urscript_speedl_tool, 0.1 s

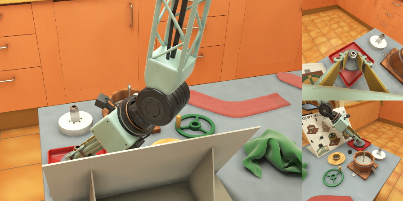R -178 643 760, -61 71 35, 50 1 87, 38. Camera 706, 0 53 85, 100 -1 0

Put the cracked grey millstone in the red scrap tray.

speedl(in_tool([0.000, 0.000, 0.000, 0.00, 0.00, 0.00]), a=5)
rq_move(186)
